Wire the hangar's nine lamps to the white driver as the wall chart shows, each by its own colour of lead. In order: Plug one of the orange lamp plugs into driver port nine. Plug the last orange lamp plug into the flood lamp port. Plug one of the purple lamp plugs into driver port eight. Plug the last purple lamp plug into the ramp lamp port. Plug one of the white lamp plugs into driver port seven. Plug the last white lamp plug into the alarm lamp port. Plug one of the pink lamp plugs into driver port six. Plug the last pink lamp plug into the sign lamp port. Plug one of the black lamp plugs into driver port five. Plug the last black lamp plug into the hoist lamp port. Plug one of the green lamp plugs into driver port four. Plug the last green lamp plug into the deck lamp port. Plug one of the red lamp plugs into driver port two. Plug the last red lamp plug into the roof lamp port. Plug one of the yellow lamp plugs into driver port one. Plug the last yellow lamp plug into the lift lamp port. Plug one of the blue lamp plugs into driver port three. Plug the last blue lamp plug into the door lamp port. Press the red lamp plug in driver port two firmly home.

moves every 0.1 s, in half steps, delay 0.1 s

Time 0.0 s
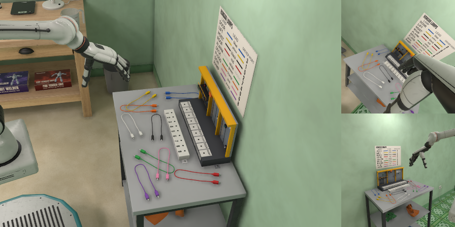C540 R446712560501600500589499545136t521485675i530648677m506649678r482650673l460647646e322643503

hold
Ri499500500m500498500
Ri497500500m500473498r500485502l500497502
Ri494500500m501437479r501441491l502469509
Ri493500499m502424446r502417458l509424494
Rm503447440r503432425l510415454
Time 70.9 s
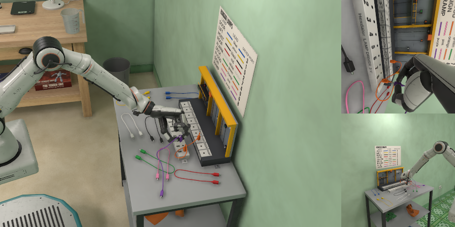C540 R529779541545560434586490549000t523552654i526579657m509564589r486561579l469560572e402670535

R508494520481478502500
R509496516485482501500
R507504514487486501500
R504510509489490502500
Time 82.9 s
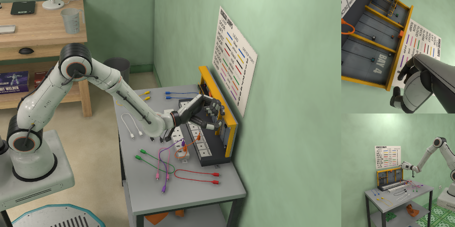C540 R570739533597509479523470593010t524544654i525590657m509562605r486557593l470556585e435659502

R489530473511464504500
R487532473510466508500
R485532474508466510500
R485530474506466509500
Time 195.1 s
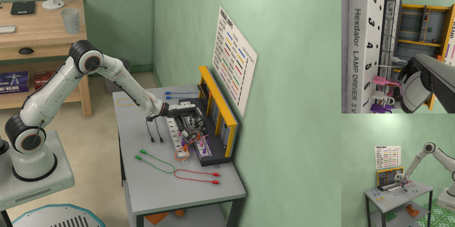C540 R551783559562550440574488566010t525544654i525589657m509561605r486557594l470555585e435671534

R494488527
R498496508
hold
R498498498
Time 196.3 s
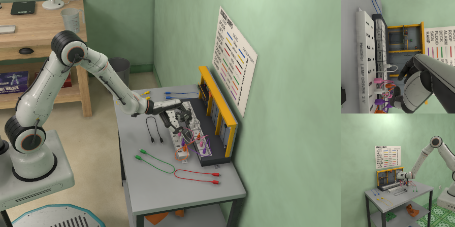C540 R532778560569563464564471571010t524544654i525590657m509561605r486557594l470555585e423657524

R463512484532490513500
R468512485532492515500
R470510487531494517500
R472510488531496519500
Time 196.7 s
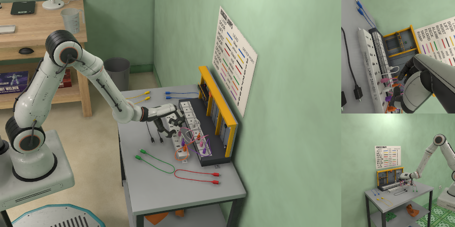C540 R525782558563576485563461568010t524544654i525590657m509561605r486557594l470555585e421653517

R474510488531496519500
R476510489530496521500
R477508491528496520500
R479508492528496522500
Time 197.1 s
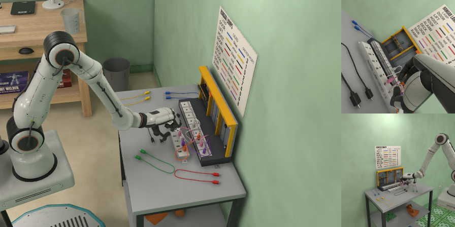C540 R519785558552585505566456561010t524544654i525590657m509561605r486557594l470555585e421652511

R481508492528498524500
R482508490525500526500
R482506490525498526500
R481506492523498527500
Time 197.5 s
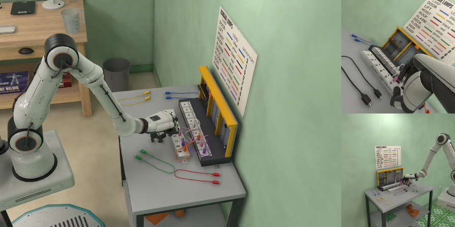C540 R514787557537590521573458554010t524544654i525589657m509561605r486557594l470555585e422652508

R481508492520500529500
R481508492520500529500
R481508492518500530500
R481506494514500532500
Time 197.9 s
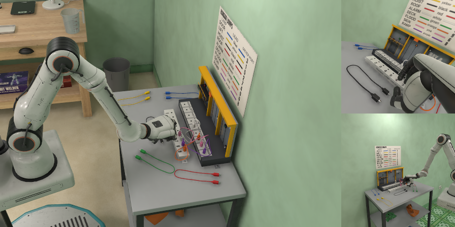C540 R508789557515592537582468548010t524544654i525589657m509561605r486557594l470555585e425653503

R481506494511500533500
R481508494509500533500
R481508492507500532500
R483506494504500528500
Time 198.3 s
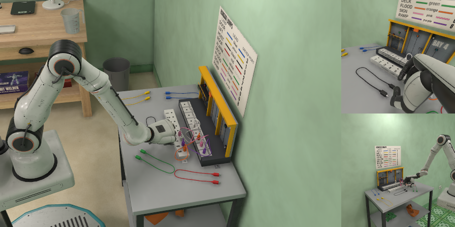C540 R503791556492589544588485546010t524544654i525589657m509561605r486557594l470555585e427654500

R487504495499500522500
R487502495498500520500
R489502496499500516500
R494500499498500508500
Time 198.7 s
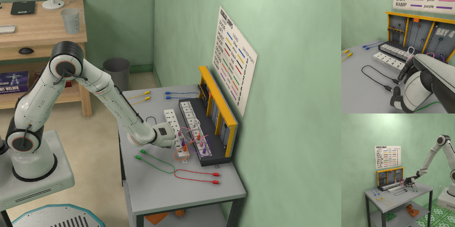C540 R500792555478587544589499546010t524544654i525589657m509561605r486557594l470555585e428654500

hold
hold
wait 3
R496500499
hold
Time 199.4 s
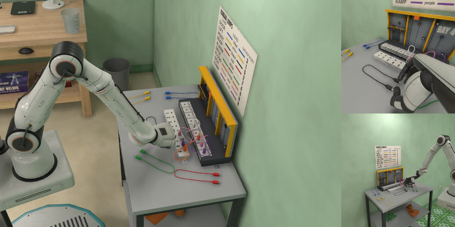C540 R500792555478587543589500546010t524544654i525589657m509561605r486557594l470555585e428654500

hold
hold
R498496502503492497500
R499494506503482495500
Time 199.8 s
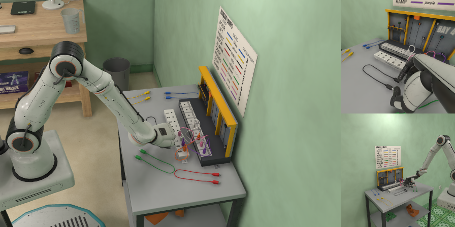C540 R499792555478587543588499548010t524544654i525589657m509561605r486557594l470555585e428654500

R499494506504476493500
R496494507504472493500
R496492509506468491500
R498492510506466491500
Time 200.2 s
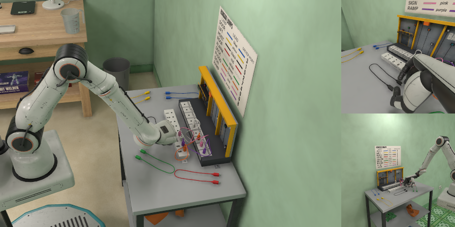C540 R499791557474588540575492565010t524544654i525589657m509561605r486557594l470555585e432657499

R498492508506466491500
R496494507504468491500
R496494507504468491500
R496494507504466491500
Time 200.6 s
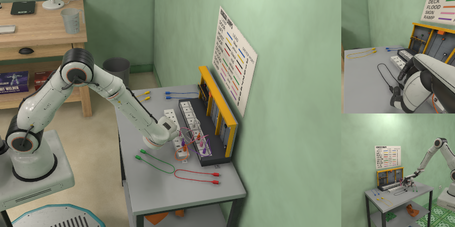C540 R498790559471589536555485582010t524544654i525589657m509561605r486557594l470555585e437661500

R496494507504466491500
R496494507504468493500
R496496507502468492500
R496498507502466492500
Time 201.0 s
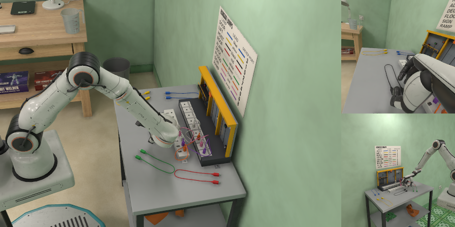C540 R498789560469591529531481593010t524544654i525589657m509561605r486557594l470555585e441665501

R496500509502466492500
R496500507502468492500
R496500507500466492500
R496498507500466492500
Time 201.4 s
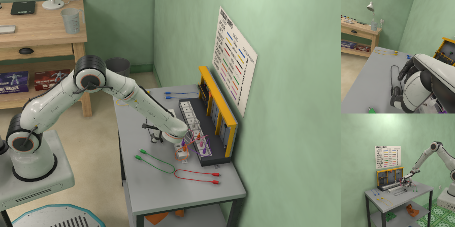C540 R497790561469593521505479598010t524544654i525589657m509561605r486557594l470555585e445669504

R496500509500466492500
R496500507500466492500
R496500507499466494500
R496500507497466493500
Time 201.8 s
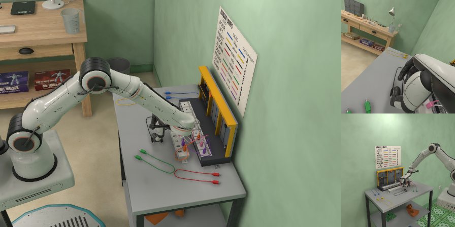C540 R497790563470594514481480596010t524544654i525589657m509561605r486557594l470555585e448672507

R494500507497466493500
R494500507497466493500
R496500507497466493500
R496500507495468493500
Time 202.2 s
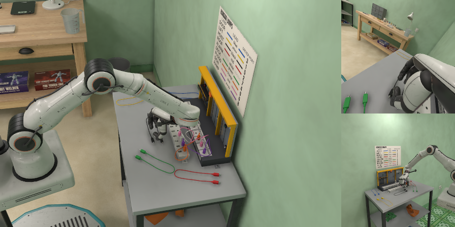C540 R496791564473596504456484588010t524544654i525589657m509561605r486557594l470555585e450676512

R496500507495466493500
R494500507495466495500
R494500507495468495500
R494500507493466494500
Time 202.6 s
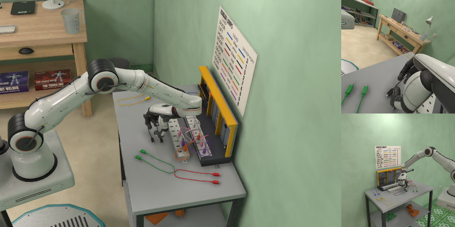C540 R496791565478597493432490572010t524544654i525589657m509561605r486557594l470555585e451681519

R494500507493466494500
R494502507493466496500
R497500505493466496500
R494500507493466496500
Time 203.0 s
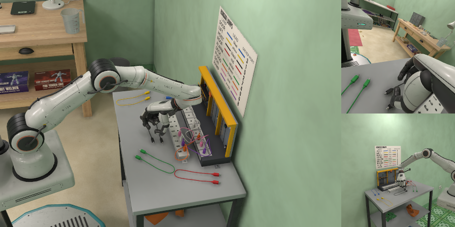C540 R495792566485597483415496552010t524544654i525589657m509561605r486557594l470555585e451686526

R495500505491466496500
R495502505491468496500
R494502507490468498500
R495500505488466498500
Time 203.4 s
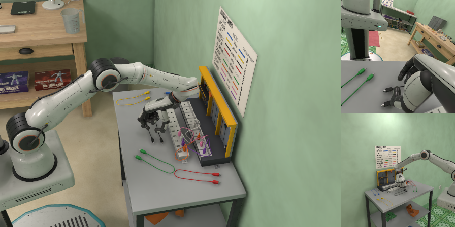C540 R495792567493596474404501529010t524544654i525589657m509561605r486557594l470555585e450690533

R495500505488466498500
R492500507488468498500
R493502505488468499500
R495502505486468499500
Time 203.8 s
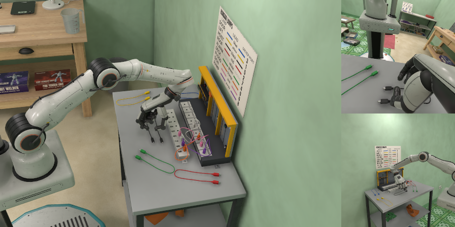C540 R494792568502594465400503503010t524544654i525589657m509561605r486557594l470555585e448694540

R495500505486470499500
R495500503485470501500
R496500501487474501500
R495502503490478500500
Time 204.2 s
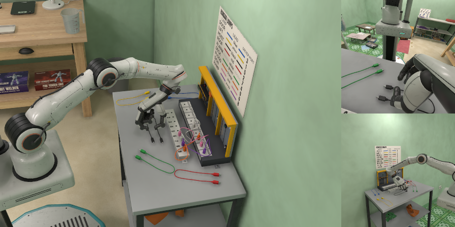C540 R494792569509590458401502483010t524544654i525589657m509561605r486557594l470555585e446697545

R496500501492482500500
R498500502492486500500
R498500500
R498500498498498500500
